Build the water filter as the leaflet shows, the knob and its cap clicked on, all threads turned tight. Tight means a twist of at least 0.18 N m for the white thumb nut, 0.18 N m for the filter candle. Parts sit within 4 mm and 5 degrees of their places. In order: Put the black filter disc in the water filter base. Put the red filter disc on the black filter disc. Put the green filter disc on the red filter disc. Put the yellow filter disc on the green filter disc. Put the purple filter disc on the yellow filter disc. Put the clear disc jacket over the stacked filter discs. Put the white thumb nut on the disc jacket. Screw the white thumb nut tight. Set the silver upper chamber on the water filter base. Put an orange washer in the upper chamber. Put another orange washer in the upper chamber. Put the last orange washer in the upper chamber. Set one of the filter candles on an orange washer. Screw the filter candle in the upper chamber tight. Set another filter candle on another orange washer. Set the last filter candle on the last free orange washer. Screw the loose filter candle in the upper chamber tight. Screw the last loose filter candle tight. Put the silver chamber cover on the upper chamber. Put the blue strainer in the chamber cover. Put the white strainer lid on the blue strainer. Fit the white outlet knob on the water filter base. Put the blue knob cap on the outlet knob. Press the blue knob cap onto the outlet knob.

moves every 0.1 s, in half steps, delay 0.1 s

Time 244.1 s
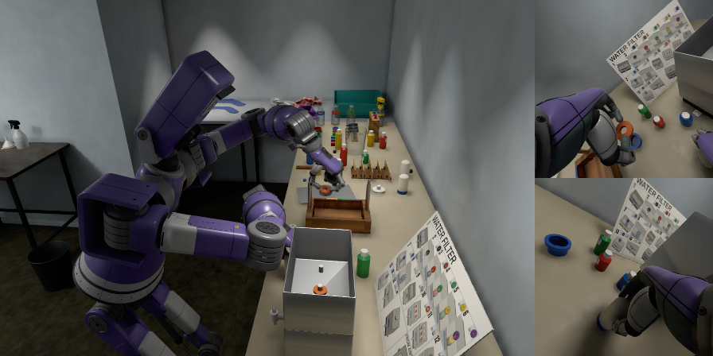C526 R510688488500600500582500443036t515522624i524573625m506573625r490540564e492631428 L539639508490599504407489534017t517476607i517432608m506456564r490457557e486603580

R500494500t502522494r500500497
R500464500t502523494i498486497m500487497r500500497
R500428500
R500394500m500488497r500500497e511432498
R500376500e512394501
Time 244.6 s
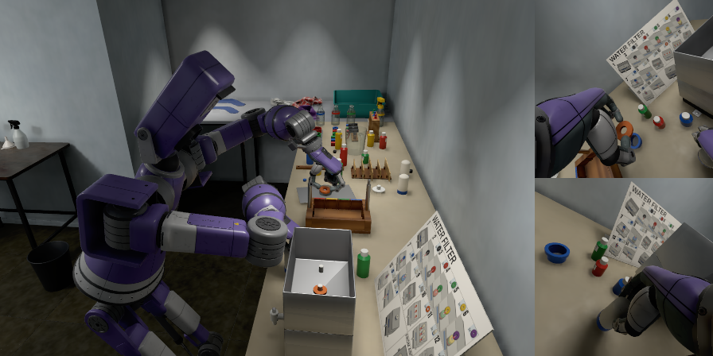C526 R510674488500600500582500443034t515522624i523572625m506572625r490540560e493623428 L539639508490599504407489534017t517476607i517432608m506456564r490457557e486603580

R500370500t502524493r500501497e504366501
R500368500e490346500
R500364500e473338501 Le500498500
R500366497r500501499e455344495
R504372481499496502500e439354479
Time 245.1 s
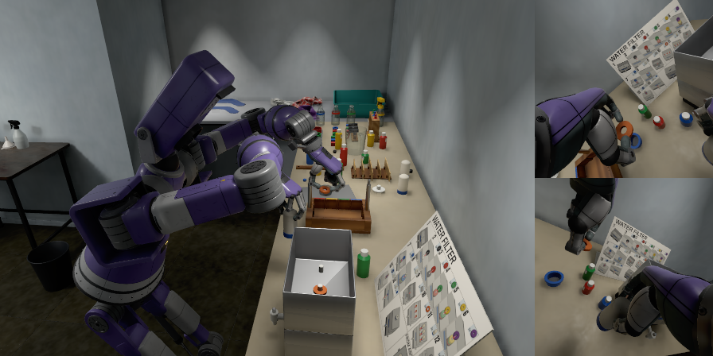C526 R510639488500600500582500443034t515522624i523572625m506572625r490541557e489584428 L539639508490599503407490534017t517476607i517432608m506456564r490457557e486603580

R507380459500492500500e436382453
R510402426502482501500r500501499e449434413
R515428395502472501500e458478375 L497500493
R518446381500470500500e456504364 L495498462503504500500
R520448377498470499500e450516370 L487490428506508499500
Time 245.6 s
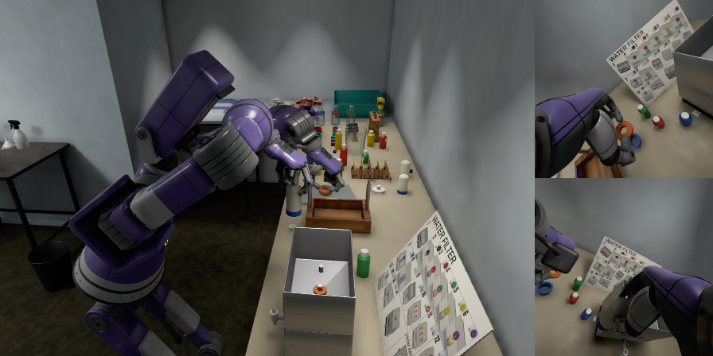C526 R513615467500600501591500459034t515522624i523572625m506572625r490543556e475568402 L539639505490599504407490535017t517476607i517432608m506456564r490457557e488603578

R519450379500470500500e448532378 L482488397507512500500
R517450378500470500500e444540388 L479484380506514499500
R517452378500468500500e439542402 L478486370507514497500
R517452378498468499500e438538418 L475484368507516497500
R518450376498468499500e440536432 L474484367508516499500
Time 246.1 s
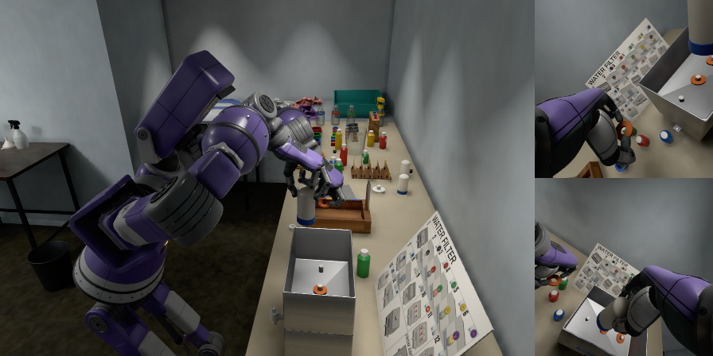C526 R518602434500600501599500487034t515522624i523572625m506572625r490543556e459578374 L533635473492599512412488546017t517476607i517432608m506456564r490457557e503596553

R518458383498470499500e449534447 L476490374507514500500
R515498395499474502500e456540455 L479514383506514499500
R513540412499478502500 L482544397504514498500
R509582448498486499500 L489580436
R504604483 L494604477
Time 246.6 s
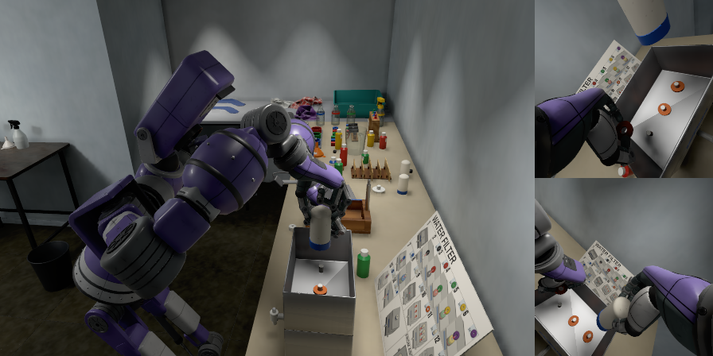C526 R522606409500600501600500509034t515522624i523572625m506572625r490543556e448590361 L528643445495598518418485555017t517476607i517432608m506456564r490457557e509597526

R499594504 L498596499t499498499
R498568506 L500572503e504534501
R499538502 L499540502
hold
R500500500
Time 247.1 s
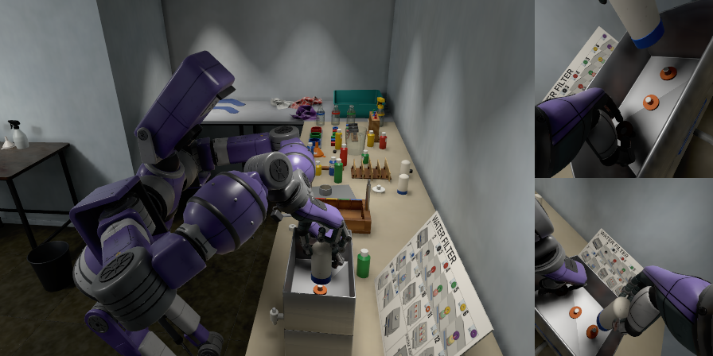C526 R522622409500600500600500509034t515522624i523572625m506572625r490543556e445597358 L528658445495598518418486555017t516476607i517432608m506456564r490457557e510605526

hold
hold
Rt501524493
L500502500
L502506501
L500510503
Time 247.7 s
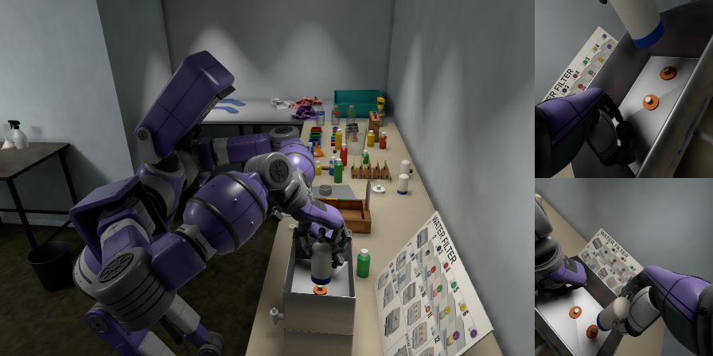C526 R522622409500600500600500509034t515523624i523572625m506572625r490543556e445597358 L528659445495598518418486555017t516476607i517432608m506456564r490457557e510605526

L500510503
L502510501
L500508500
L500506500
L500506500
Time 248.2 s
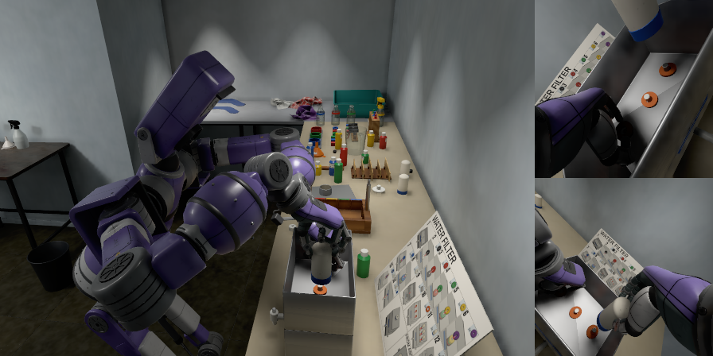C526 R522622409500600500600500509034t515523624i523572625m506572625r490543556e445597358 L528661446495598518418486555017t516476607i517432608m506456564r490457557e510607527

L500508500
L500508500
L500508500
L500510500
L500512500
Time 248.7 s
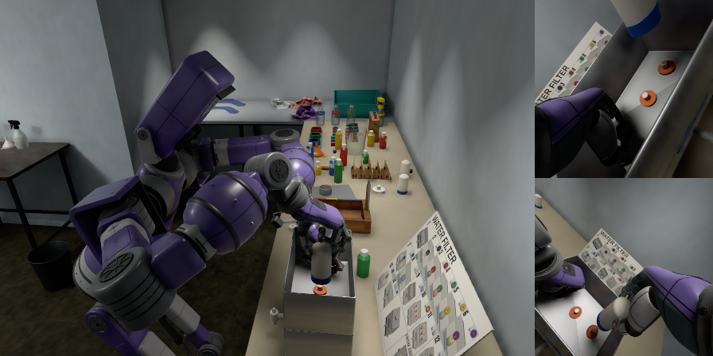C526 R522622409500600500600500509034t515523624i523572625m506572625r490543556e445597358 L528663446495598518418486555017t516476607i517433608m506456564r490457557e510608527

L500512500
L500512500
L500512500
L500508500
L500506500
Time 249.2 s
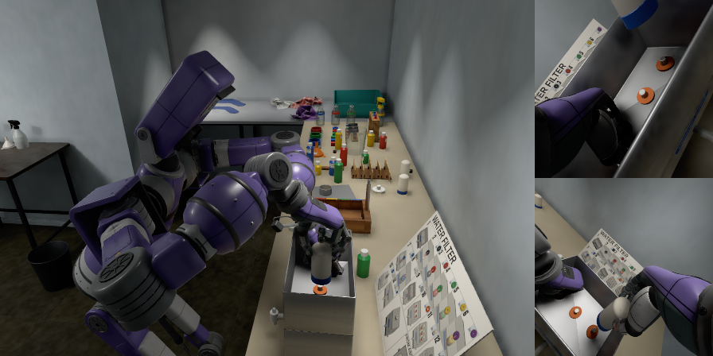C526 R522622409500600500600500509034t515523624i523572625m506572625r490543556e445597358 L528666446495598517417486555017t516476607i517433607m506456564r490457557e510609527

L500500500
hold
hold
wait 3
Li501503499
Lt500499500i500501500
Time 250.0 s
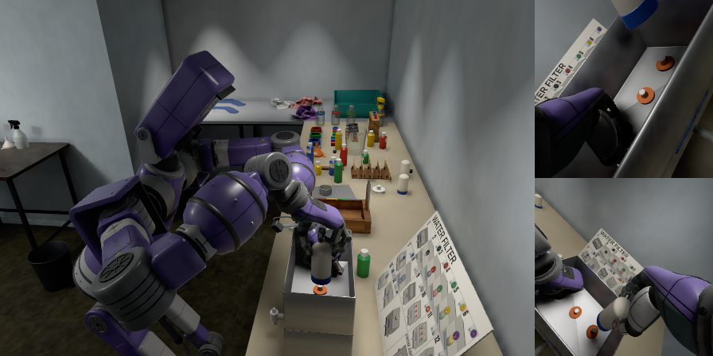C526 R522622409500600500600500509034t515523624i523572625m506572625r490543556e445597358 L528666446495598517418486555017t516476607i517433607m506456564r490457557e510609527

Lt500501500i500499500
Lt500502500i500498500
Lt500503500i500497500
Lt499503500i499497500
Lt499503500i499496500
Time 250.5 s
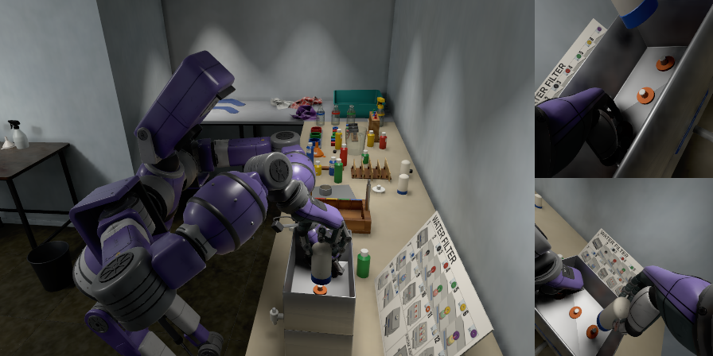C526 R522622409500600500600500509034t515523624i523572625m506572625r490543556e445597358 L528666446495598518418486555020t516478608i518431607m506456564r490457557e510609527

Li499496500
Lt500501500
Li500497500
L500490500
L500456500
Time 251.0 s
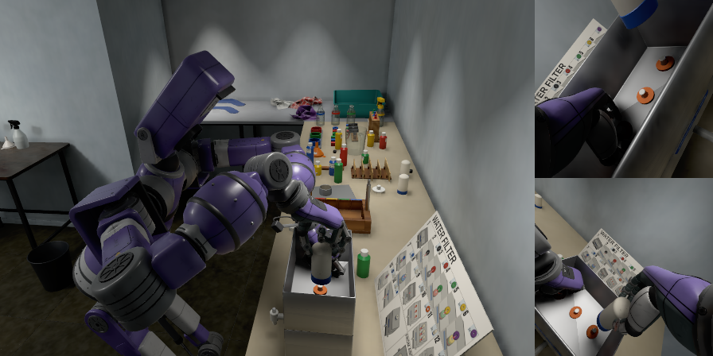C526 R522622409500600500600500509034t515523624i523572625m506572625r490543556e445597358 L528666446495598518418486555025t516481607i517426607m506456564r490457557e510609527

L500420500i500500501m500501503r500501503
L500392500t501499499m500500506r500501505
L502376504i500501500m500500506r500502507e491434496
L502372514i500501500m500500506e487428508
L505394538500498500500m500500505r500501504
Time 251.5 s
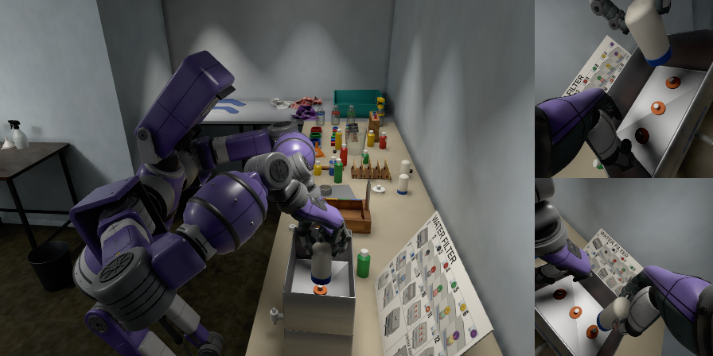C526 R522622409500600500600500509034t515523624i523572625m506572625r490543556e445597358 L529640446495598517418486555024t516480607i517426608m506456570r490459563e508595527

L514452581495490497500
R502504511 L520506614491486496500
R505518538 L521536627490484498500
R510532563 L523544628491484496500e463536626
R511546578 L522546625491486496500e450538624
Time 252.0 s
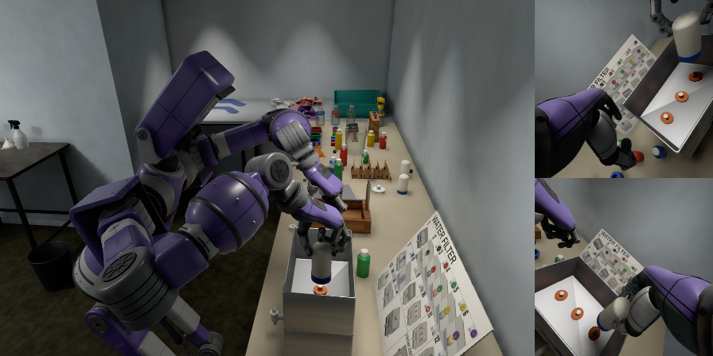C526 R523624414500600500600500509034t515523624i523572625m506572625r490543556e449597360 L533635471497599510412492547023t517480606i517427608m506456574r490460566e502598556

R511556576 L521544624491486496500e439540619
R507558546 L520544619492486497500e435536601
R501548516 L518538607494488498500
R499528502 L514530585494490498500
R498510499 L511522561497492498500
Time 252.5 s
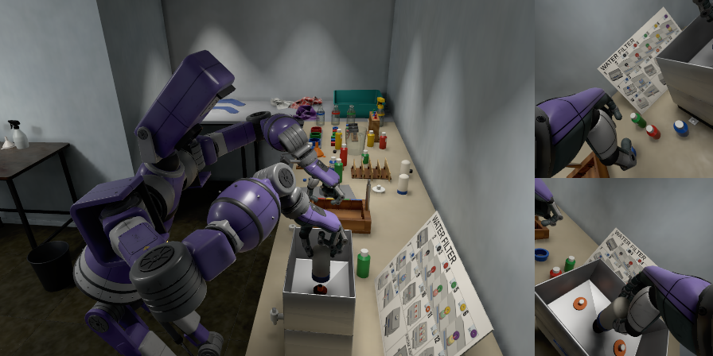C526 R524638427500600500600500509034t515523624i523572625m506572625r490543556e456600363 L538647502499600502407499536023t517480606i517427608m506456574r490460566e485608581

L505510531498496499500
hold
hold
hold
hold
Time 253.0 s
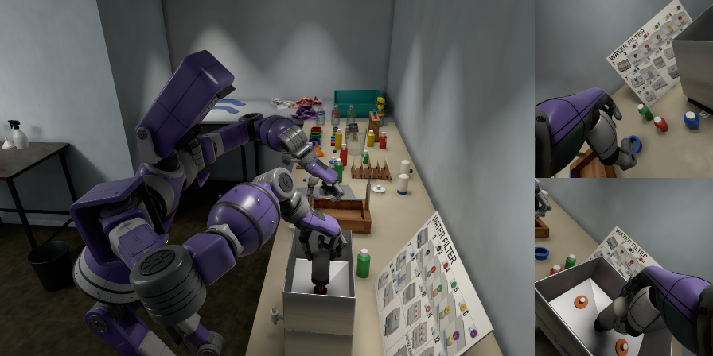C526 R524638427500600500600500509034t515523624i523572625m506572625r490543556e456600363 L539648508500600500406500533023t517480606i517427608m506456574r490460566e482609584

R500500500
R500504500
R500508500
R501510498t503523494m500488496
R501510498
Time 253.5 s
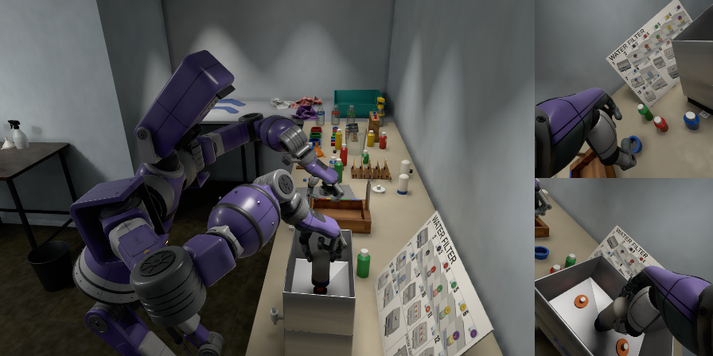C526 R525640427500600500600500509034t515522624i523572625m506572625r490543556e456601363 L539648508500600501406500533023t517480606i517427608m506456574r490460566e483609584

R500508500
R500506500
R500506500
R500506500
R500506500
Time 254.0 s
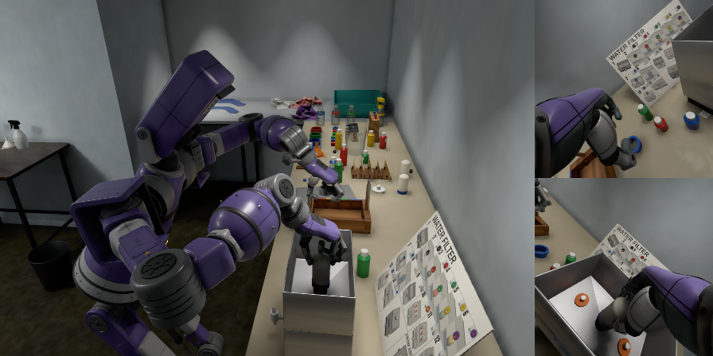C526 R525642427500600500600500509034t515522624i523572625m506571625r490543556e456602363 L539648508500600501406500533023t517480606i517427608m506456574r490460566e483609584

R500506500
R499508502
R500508500
R500506500
hold
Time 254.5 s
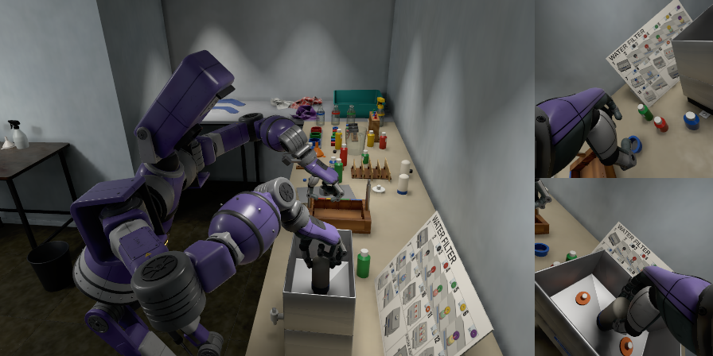C526 R525644427500600500600500509034t516522624i523572625m506571625r490543556e456603363 L539648508500600501406500533023t517480606i517427608m506456574r490460566e483609584

hold
R500500500500548500500t501526492i499487497
R499500502500596500500e561476545
R500500503500616500500t502527492i499486497m500488496
R500502503500618500500e578460577
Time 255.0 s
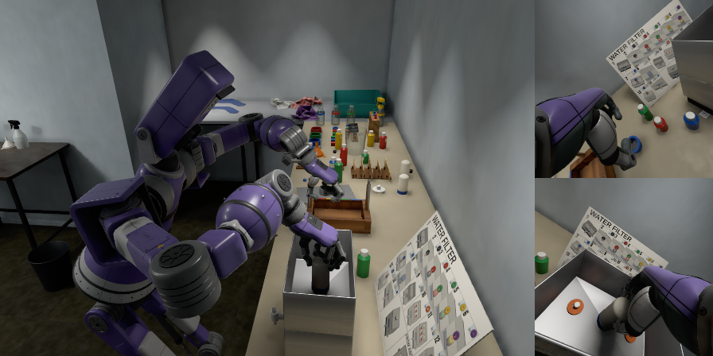C526 R524644427500600501589500455034t514522624i524572625m506572625r490543556e466600371 L539649508500600501406500533023t517480606i517427608m506456574r490460566e483609584

R500502503499618502500e566428590 Le501500498
R500502503499616502500t505527492m499487495e551408602
R500502503499616502500e534404605
R502502501499618502500e525414610
R502500501500620500500e524444602
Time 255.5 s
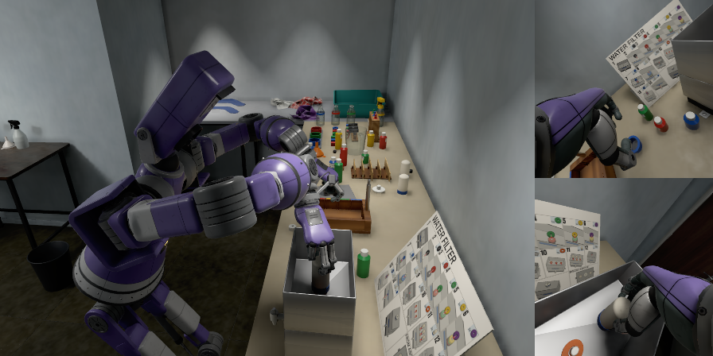C526 R525644427500600500502500400034t514522624i524572625m506572624r490543556e478578397 L539648508500600501406500533023t517480606i517427608m506456574r490460566e483609584

R502500501500612500500e522480574
R502500501500570500500
R502500501500524500500
R500500500
hold
